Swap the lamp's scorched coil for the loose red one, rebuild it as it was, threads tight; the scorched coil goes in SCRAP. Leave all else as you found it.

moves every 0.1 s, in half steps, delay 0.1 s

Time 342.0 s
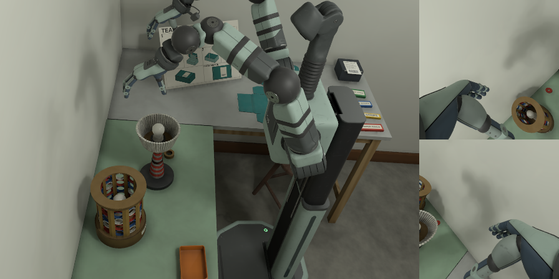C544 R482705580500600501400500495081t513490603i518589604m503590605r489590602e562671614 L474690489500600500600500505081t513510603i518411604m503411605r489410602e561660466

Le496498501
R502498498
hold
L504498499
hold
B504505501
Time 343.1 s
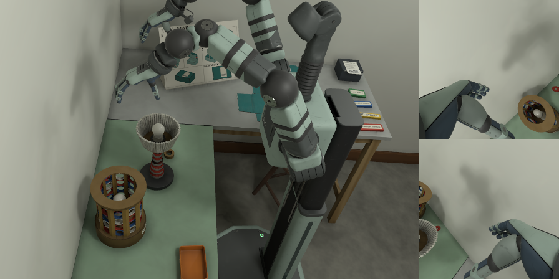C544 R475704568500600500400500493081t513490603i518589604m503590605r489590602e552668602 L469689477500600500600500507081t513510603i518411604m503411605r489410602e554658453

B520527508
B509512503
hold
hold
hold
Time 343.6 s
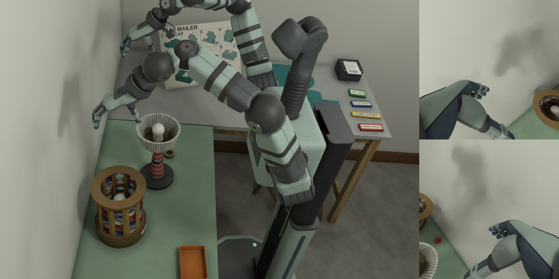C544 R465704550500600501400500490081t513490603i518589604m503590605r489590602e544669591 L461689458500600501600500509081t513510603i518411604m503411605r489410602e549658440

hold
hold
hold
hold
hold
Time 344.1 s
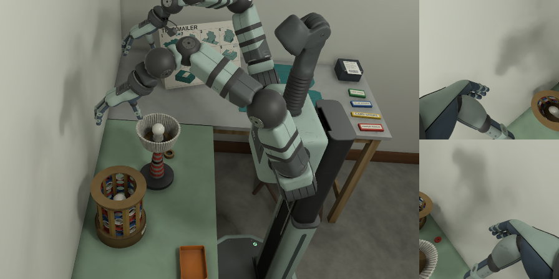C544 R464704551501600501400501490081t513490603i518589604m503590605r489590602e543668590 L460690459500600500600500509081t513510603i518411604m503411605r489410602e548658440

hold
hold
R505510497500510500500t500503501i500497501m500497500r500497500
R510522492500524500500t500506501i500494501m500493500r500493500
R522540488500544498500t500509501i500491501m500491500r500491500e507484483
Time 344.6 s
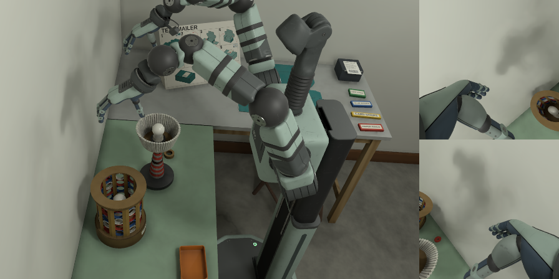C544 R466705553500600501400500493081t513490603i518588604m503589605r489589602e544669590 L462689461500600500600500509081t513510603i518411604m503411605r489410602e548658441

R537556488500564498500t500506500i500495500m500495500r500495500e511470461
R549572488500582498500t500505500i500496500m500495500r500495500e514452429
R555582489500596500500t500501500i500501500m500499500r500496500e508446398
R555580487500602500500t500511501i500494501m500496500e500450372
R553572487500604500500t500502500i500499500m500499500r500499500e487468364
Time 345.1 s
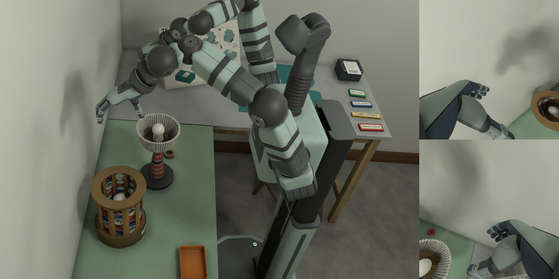C544 R473719551501600500410501543068t513499604i518579605m503580605r490580602e547660577 L461689461500600500600500509081t513510603i518411604m503411605r489410602e549658440

R545562487500606500500t500502500m500499500r500499500e477486366
R537554488498606500500t500513499i500494500m500495500e465504374
R525548486498604500500t500498500i500501500m500499500e450524392
R513548486500604500500i500500499e439540406
R503550484500604498500m500501500e431552419
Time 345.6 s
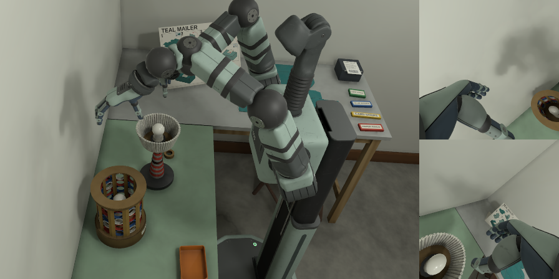C544 R485738547500600500492500600053t513510605i518575606m503576605r490577602e540657544 L461689460500600500600500509081t513510603i518411604m503411605r489410602e548658441

R495550485500602498500e429560439
R493552484500602500500e427564467
R495552485500602500500e430562494
R496550485498602500500e435556525
R498550487498600500500e441548559
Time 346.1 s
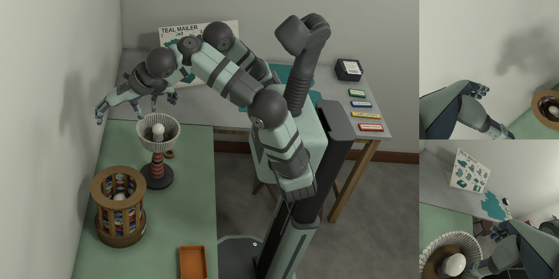C544 R484752543500600500576500565062t513502605i518576605m503577605r490577602e522672532 L461689460500600500600500509081t513510603i518411604m503411605r489410602e549658440

R498546489500590498500e452542579
R499538492500578498500e461538587
R499526492500556500500e473530574
R501516494500534500500e487520551
R503506496500516500500
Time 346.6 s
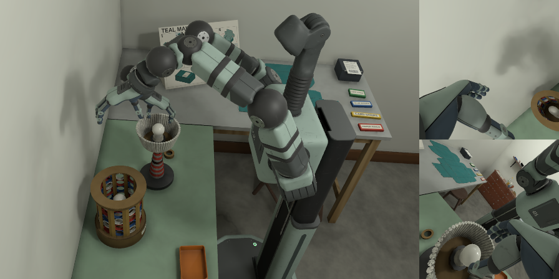C544 R483763540500600500600500496062t513502605i518576605m503577605r490577602e511682551 L461689461500600500600500509081t513510603i518411604m503411605r489410602e549658440

hold
hold
hold
hold
hold
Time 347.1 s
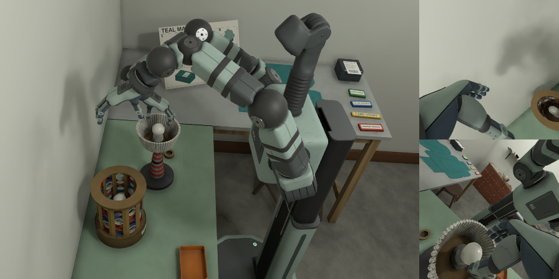C544 R483763539501600500599499489062t513502605i518576605m503577605r490577602e511683555 L461689460500600500600500509081t513510603i518411604m503411605r489410602e549658440

hold
R504498499
R507498497
hold
hold
hold
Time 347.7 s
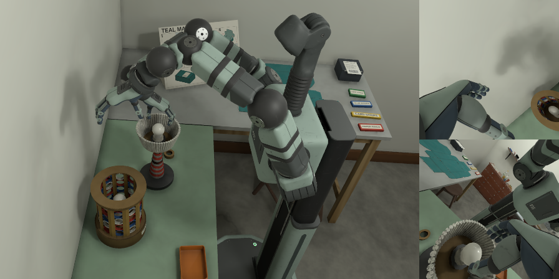C544 R483763539500600500599500489062t513502605i518576605m503577605r490577602e511682555 L461689460500600500600500509081t513510603i518411604m503411605r489410602e549658440

R504504499
R503508496
R503518496500500502500
R501530496
R503542496
R502548498i500496501m500498500r500498500
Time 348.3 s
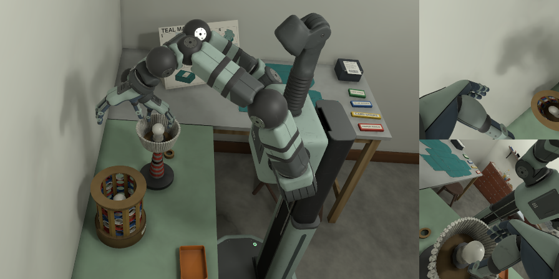C544 R483767539500600500599500489062t513502605i518576605m503577605r490577602e509685557 L461689460500600500600500509081t513510603i518411604m503411605r489410602e549658440

R502548498t500503500i500493501m500495500r500495500
R502544498t500507500i500494500m500495500r500495500
R504536499t500510500i500496500m500495500r500495500
R504528501t500503500i500496500m500495500r500495500
R504522501502500500500t500502500m500495500r500495500
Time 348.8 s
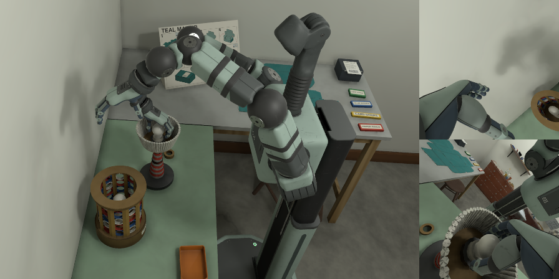C544 R483779538500600500599500489050t513508605i518570605m503571605r490572602e505693560 L461689461500600500600500509081t513510603i518411604m503411605r489410602e549658440

R502518498t500504500i500496500m500495500r500495500
R502512498t500508500i500494500m500493500r500493500
R502506498t500510500m500494500
Rt500509500i500494500m500495500r500495500
Rt500499500i500494500m500499500r500495500
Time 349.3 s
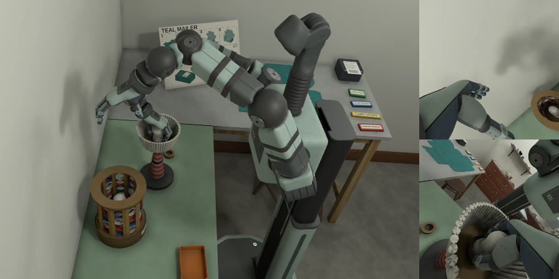C544 R483783538500600500599500489035t513515605i518563606m504563605r490563602e504696560 L461689460500600500600500509081t513510603i518411604m503411605r489410602e549658440

Rt500508498i500495499m500497499r500495500
Rt502523493i500489497m500493498
Rt503535487i499483495m500490497
Rt502528491i499486496m500492498
Rt502529490i499484495m501490497
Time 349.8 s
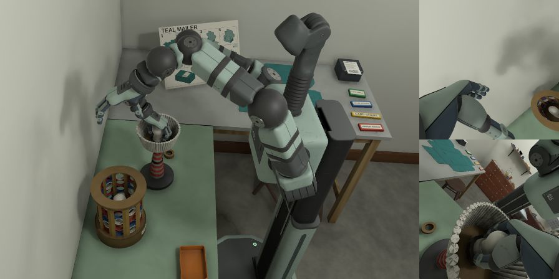C544 R483784538500600500599501489031t513518604i518560605m503562605r490557602e504696560 L461689461500600500600500509081t513510603i518411604m503411605r489410602e549658440

Rt502532487i499482494m501489496
Rt503535485i499480493m501488496
R504498499500488500500t502534486i499481494
R502498498500478502500
R502498498500472502500t501532488i500482495m501489497
R502498498500472500500t499529489i500482495m501490497
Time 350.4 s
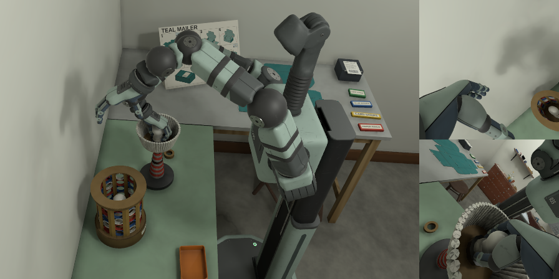C544 R482784538500600500600500495030t515518604i517560605m503562605r490557602e504695557 L461689461500600500600500509081t513510603i518411604m503411605r489410602e549658440

R502498500500482500500t497527490i500483495
Rt496526491i500484495m501491497
Rt495525492i500484496
Rt495524492
R504498501502496500500t495525492
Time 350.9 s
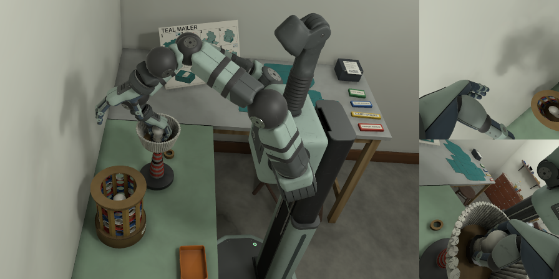C544 R482784538500600500600501509031t516518604i517561605m503562605r490557602e504694552 L461689460500600500600500509081t513510603i518411604m503411605r489410602e549658440

R504498501502484500500
R502498500500466500500t495527491i500483495
R502498498500442502500
R502498498500422502500t496530489i500482495m501490497
R503498496500404502500t498532488i500481495m501489497
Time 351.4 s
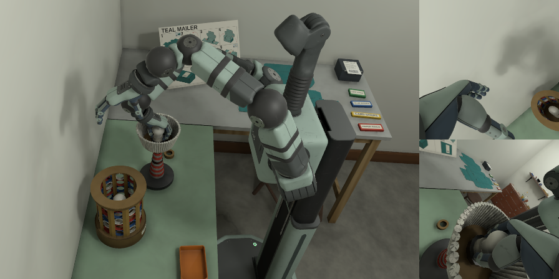C544 R482784538500600500597500525031t514518604i517561605m503562605r490557602e505692545 L461689460500600500600500509081t513510603i518411604m503411605r489410602e549658440

R503498494500392500500i500481494
R503498494502388500500t502531488
R503498494502388502500t502530489i499482495
R505498495500388502500
R505498497498390500500t502528490i499484495e534462492
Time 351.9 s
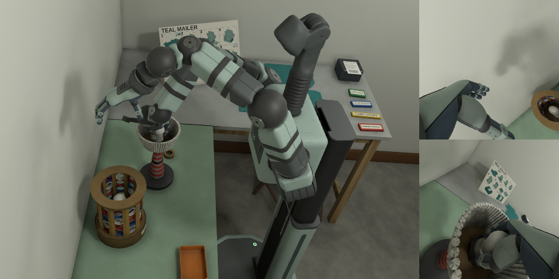C544 R481784538500600500530500596031t510518604i519560605m503563605r490557602e514682528 L461689460500600500600500509081t513510603i518411604m503411605r489410602e549658440

R505498497500400500500
R505498497500414502500t502527491m501489497e518474511
R504498499500436502500
R506498499498458500500
R506498499498478500500t503527491i498485496r500499500
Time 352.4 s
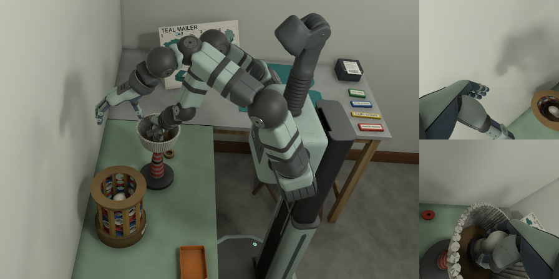C544 R481784537500600500450500587031t510518604i519560605m504563605r490557602e521674528 L461689460500600500600500509081t513510603i518411604m503411605r489410602e549658440

R504498501
hold
Rt504528491
hold
Rt504527491r500495499
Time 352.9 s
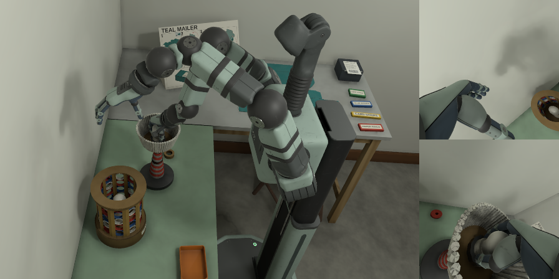C544 R482783537501600500441501581031t511518604i518560605m504563605r490557602e522673529 L461689460500600500600500509081t513510603i518411604m503411605r489410602e549658440

Rt503524493i499486497m500490497r500496499
Rt503526492i499485496m500489497r500498499
R504498499500498500500t502523493i499486496m500490497r500501500
R504498501500486500500t501516496i499490498m500492498
R506498501500472500500r500499500
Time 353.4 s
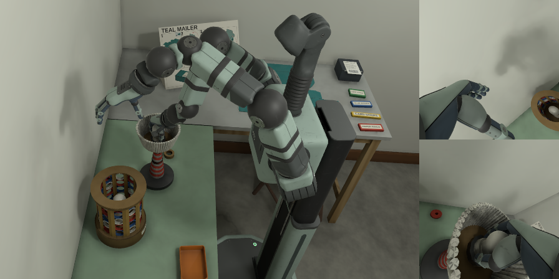C544 R482783537501600500441501581031t513518604i518560605m503563605r489556602e522673529 L461689460500600500600500509081t513510603i518411604m503411605r489410602e549658440

R506498501500450500500i499491498m501493498
R506500501500428500500t500518495i499489497m501492497
R506500501500416502500t500523493i499486496m501491497
R508500501500410502500t501529490i499482495m500489497
R508500501500414500500t502533487i499480494m500487496
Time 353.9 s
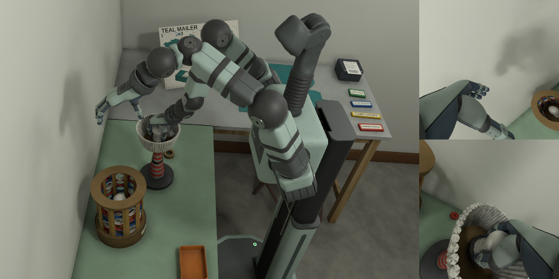C544 R482784537501600500410501543031t514518604i517561605m504563605r489555602e523670537 L461689460500600500600500509081t513510603i518411604m503411605r489410602e549658440

R506500501500418500500t502534487r500499499
R506500503500422500500t502533487
R506500503500420500500t501531488i500480494r501498499
R506500503500418500500t501529489i500481494m501488496r501497499e517530613
R506500503500414502500t500525492i500483496m501489497
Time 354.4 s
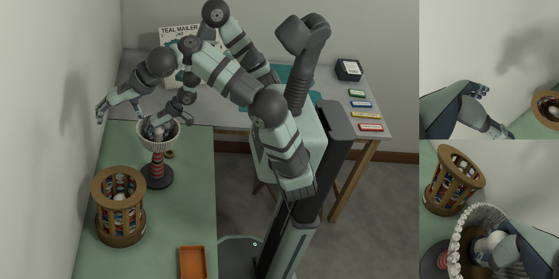C544 R483783537501600501404501471030t514519604i517561605m503563605r489555602e524672571 L461689460500600500600500509081t513510603i518411604m503411605r489410602e549658440

R506500503500404502500t500524493i499485496
R506500503500394500500t499522493m501490497
R504500503500390500500t499521493i499486496r500498500
R503500505500390502500t499520494i500487496m501491497
R503500505500390502500t500523493i500486496m501490497
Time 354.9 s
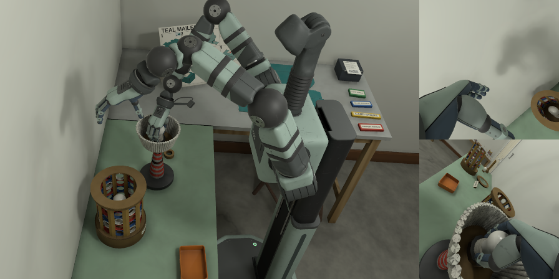C544 R484783537501600501462501408031t513518604i517561605m503562605r490555602e525678585 L461689461500600500600500509081t513510603i518411604m503411605r489410602e548658440

R501498504502392500500t501528491i500483496m501489497
R501498504502392500500t502531489i499482495m501488496
R502498502502390500500
R500498502502392502500t502530489
R500498502502392500500t502529490i499483495
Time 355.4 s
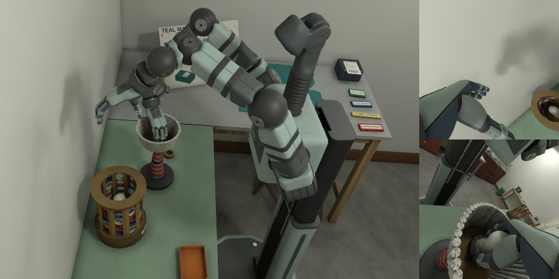C544 R483783538500600501557501418030t512519604i518560605m503563605r489555602e513683570 L461689461500600500600500509081t513510603i518411604m503411605r489410602e549658440

R500498500500392500500t501521494i499487497m501490498r500499499
R500498500500394500500t501518495i499489497m501491498
R500496498500404500500t501517496i499490498m501492498
R500496498502418500500t500516496i499491498r500498500
R502496498500440502500t500517496
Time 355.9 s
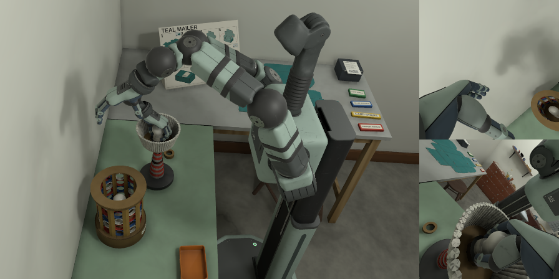C544 R483784538500600500600500498031t512517604i518560605m504562605r489555601e508687541 L461689460500600500600500509081t513510603i518411604m503411605r489410602e549658440

R502496498500460502500t501522494i499488497
R502496498500480500500t501528491i499485496m500490497r501500500
Rt502532489i499483495m500489497
Rm500489496
Rt501532488i499481494m500487496r500496499
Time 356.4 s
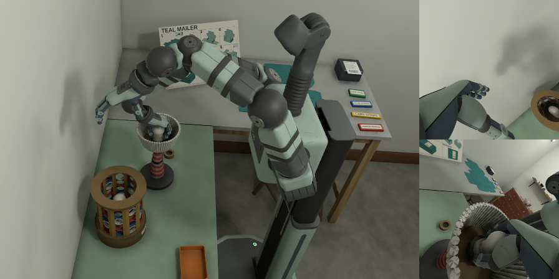C544 R482784538500600500595500531031t513518604i518560605m504562605r490555602e511688528 L461689461500600500600500509081t513510603i518411604m503411605r489410602e549658440

Rt501523493i500486496m500490497r500497499
R504496499500504502500t500507499i500496500m500497500r500499500
R505494497500510502500t500499500i500501500m501501500r500501500
R505492495500518500500r500502500
R503492496500530500500i499501500m500501500r500502500
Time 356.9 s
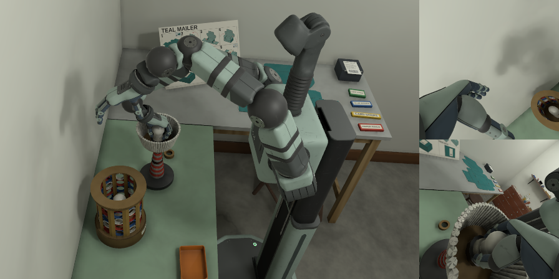C544 R482783538499600500596501526034t514516605i518562606m503563606r490555602e511687529 L461689460500600500600500509081t513510603i518411604m503411605r489410602e549658440

R502494498500552500500t499500500m500501500r500502500
R504498501500574500500t500498500i500502500m500504500r500504500
R504500501498594500500t500493499i500506499m500507499r500510500
R504500501498608500500t500491499i500511499m500509499r500512500
R506500501498614500500t499494500i500507500m500506500r500511500e523490626
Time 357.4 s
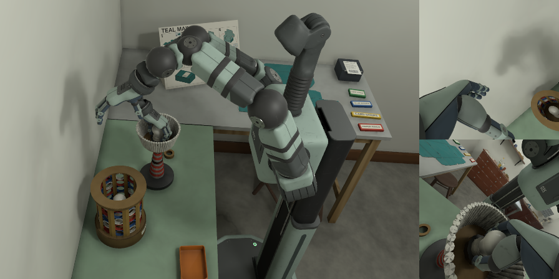C544 R482782537499600500594501465044t513511604i518567605m504569605r489563602e509685549 L461689460500600500600500509081t513510603i518411604m503411605r489410602e549658440

R506498501500614500500i500503500m500502500
R504498499500614500500m500499500
R505498497498612500500i500499500m500499500
R505498495498614500500
R503498496500614498500
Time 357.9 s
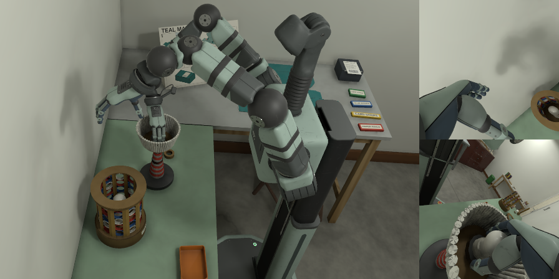C544 R483782538500600501517501402053t512507605i518572605m504572605r489572602e518681577 L461689461500600500600500509081t513510603i518411604m503411605r489410602e549658440

R500498498500614498500
R501498496500614500500e531484520
R501498496500614500500
R500498498500610500500
R498498498500598500500
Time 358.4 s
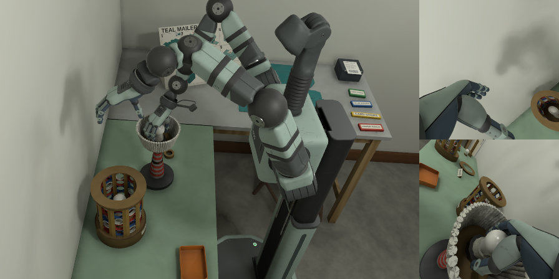C544 R483782538502600500424502435052t512507605i518572605m504572605r489572602e528676585 L461689461500600500600500509081t513510603i518411604m503411605r489410602e548658441

R499498496500588500500
R499498496500582500500
R501496496500578502500
R503496496500576502500
R502498498500582500500
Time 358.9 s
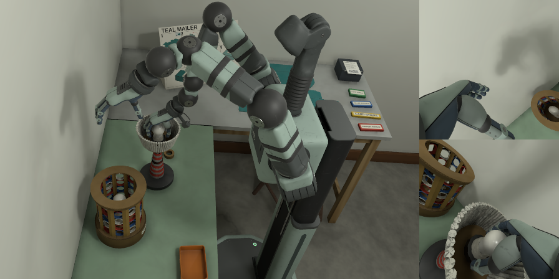C544 R483782537501600500400501505052t512507605i518572605m504572605r489572602e524668556 L461689460500600500600500509081t513510603i518411604m503411605r489410602e548658441

R500498500498594500500
R500498500498606500500
R500500500500612500500e485530447
R500500500500614500500
R501500504498616500500e463540493
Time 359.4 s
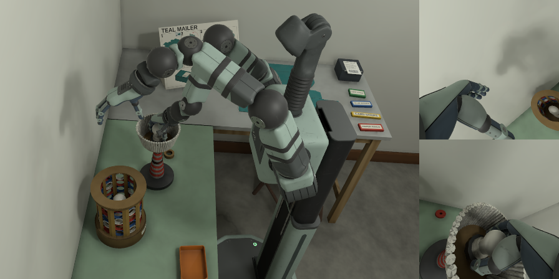C544 R482782537500600500442501581052t512507605i518572605m504572605r489572602e524671529 L462689460500600500600500509081t513510603i518411604m503411605r489410602e548658441

R501498504498616498500
R504498503500614498500
R504500503500614498500t500501500i500498500m500498500r500498500
R506500503500614498500t500504500i500495500m500495500r500495500
R504500503498614500500r500496500
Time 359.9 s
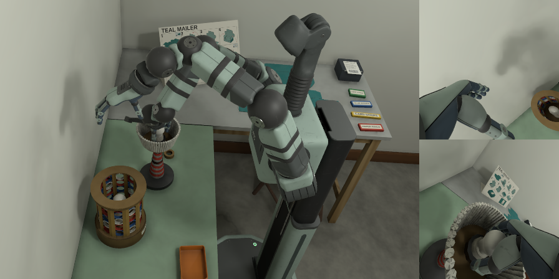C544 R482782537499600499542501591051t512507605i518570605m504571605r489571602e514682530 L461689460500600500600500509081t513510603i518411604m503411605r489410602e549658441

R504502503498612500500t500504500
R503504505500610498500t500505500i500497500r500496500
R505504505500600498500t501517497i500490499m500495499r500494500
R506504503500588500500t500501500i500497500m500497500r500497500
R504502501500566500500t500498500i500501500m500496500r500496500
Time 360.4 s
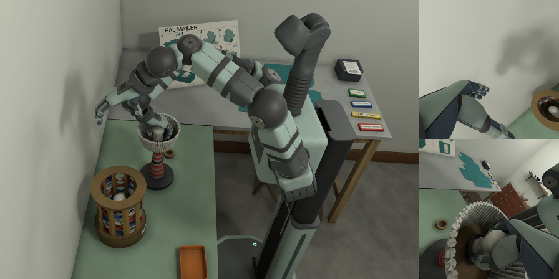C544 R482783538499600500599501516035t512517604i518563605m504565605r489563602e505693547 L461689460500600500600500509081t513510603i518411604m503411605r489410602e549658440

R504502501500544500500m500496500r500495500
R504500499500522500500m500496500
Rt501512498i500493499m500498499r500498500
Rt502526493i500485497m500494498
Rt504537486i499479494m500490497
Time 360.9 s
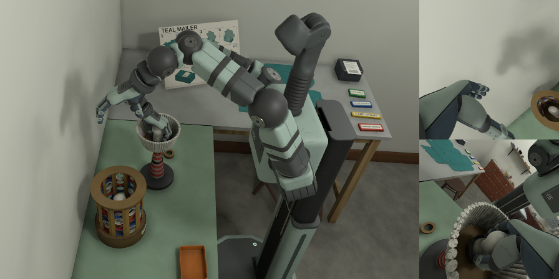C544 R483783538499600500599501488033t513516604i518562605m504563605r490559602e504697560 L461689461500600500600500509081t513510603i518411604m503411605r489410602e549658440

Rt503534487m500489497
Rt503534486i499479494m500487496r500498500
hold
hold
R502498498500486500500
